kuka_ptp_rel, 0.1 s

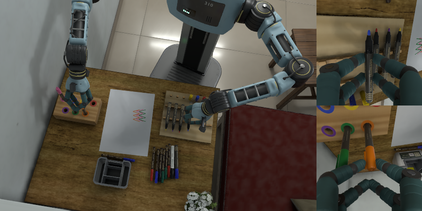R joints 99 46 -100 74 89 -53 -71, 689 -260 158, 57 18 -80, -21 98 7, 10, tips 18 -11 129, 19 15 131, -19 4 127, -19 -5 127. L joints 92 55 -100 104 -81 62 -27, 498 156 70, 11 -35 -93, 27 -89 37, 6, tips 19 11 129, 19 -12 131, -19 -11 131, -19 11 130. Torso joints 577. Base. Camera 957 171 1235, -36 -13 -93, -44 90 4

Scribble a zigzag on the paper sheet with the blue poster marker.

R: GRIP(0.3)
R: SET_thumb({thumb_x 0.0, thumb_y -18.0, thumb_z 13.0})
R: SET_index({index_x 0.0, index_y 27.0, index_z 29.0})
R: SET_middle({middle_x 0.0, middle_y 21.0, middle_z 23.0})
R: SET_ring({ring_x 0.0, ring_y -21.0, ring_z 23.0})
L: PTP_REL {A1 -0.41, A2 -0.26, A3 0.44, A4 -0.74, A5 1.35, A6 -0.15, A7 -0.18}
L: GRIP(0.0)
